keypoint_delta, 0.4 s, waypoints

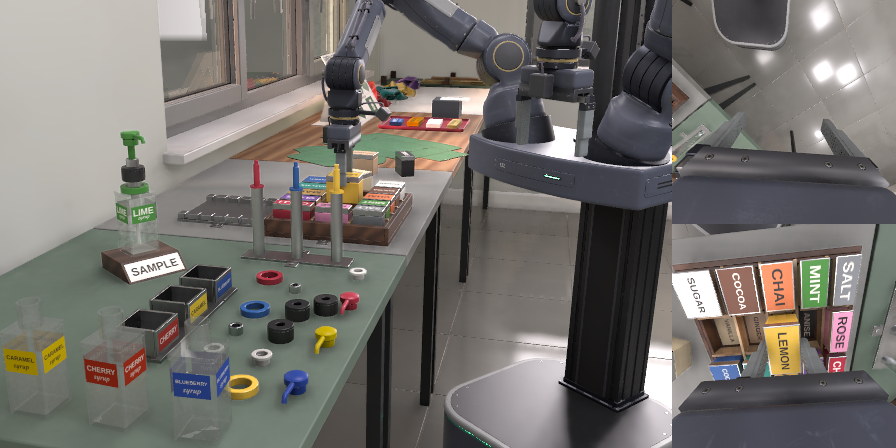R 18 388 1610, 0 100 0, -26 0 -97, 44. L 350 236 1218, 0 100 0, 57 0 -82, 110. Base. Camera 495, 0 29 96, 100 0 0

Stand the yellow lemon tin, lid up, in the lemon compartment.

R500516501498499494501499505 L500500500 B500500500
